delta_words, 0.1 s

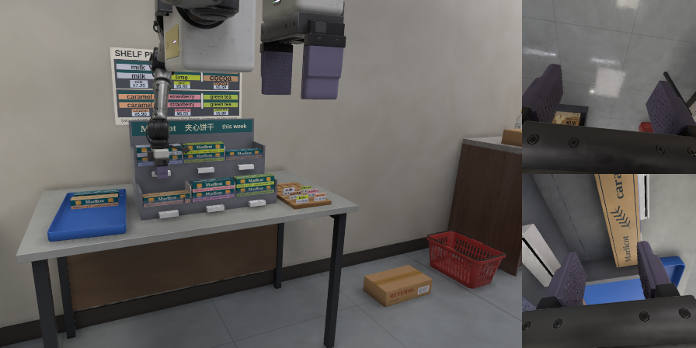R -381 364 1352, 0 100 0, 39 0 -92, 58. L 40 5 421, 0 100 0, -38 0 92, 94. Base. Camera 529, 1 25 97, 100 -3 0

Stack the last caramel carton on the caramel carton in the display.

R left 50 down 5 near 17 tipaway 0 L right 0 B500500500
